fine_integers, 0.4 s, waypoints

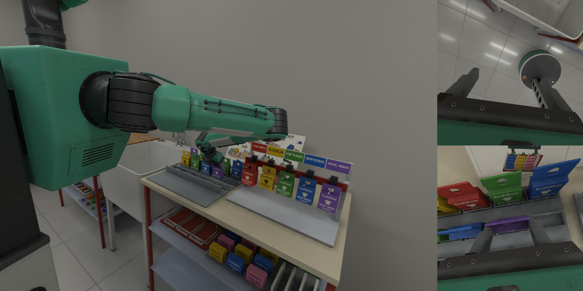R 641 -232 74, 56 -13 -82, -23 -97 0, 61. L 401 502 375, 0 0 -100, 0 -100 0, 110. Base. Camera -276 -592 481, 89 35 -28, 38 -92 6
64067,-23226,7384,29126,-3474,9224,6140,40066,50249,37502,31374,-5,-31,11000,0,0,0

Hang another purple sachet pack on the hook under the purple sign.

63886,-23295,8994,29126,-3473,9211,5895,40078,50240,37500,31376,-5,-32,11000,-5,3,3
